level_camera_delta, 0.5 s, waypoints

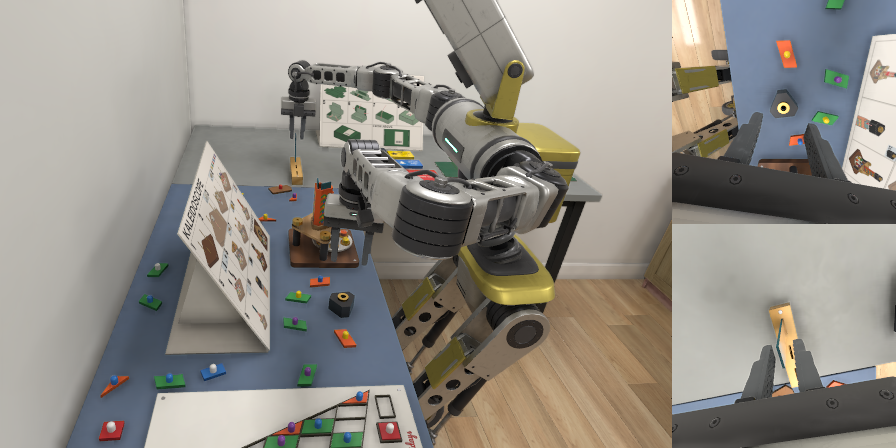R -83 554 1557, 0 100 0, 99 0 10, 22. L 73 523 798, 0 100 0, -99 0 10, 49. Base. Camera 675, 4 49 87, 100 -9 0

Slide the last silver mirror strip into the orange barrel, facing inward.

R500500501500500500478 L500500500 B500500500
